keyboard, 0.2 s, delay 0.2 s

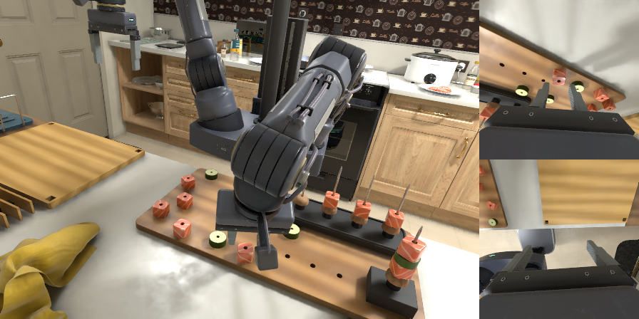R -311 160 801, 0 100 0, -94 0 34, 110. L 45 358 389, -1 91 40, -100 0 -2, 39. Base. Camera 421, 4 46 88, 100 -9 0

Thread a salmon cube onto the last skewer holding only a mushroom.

L> f10 e1
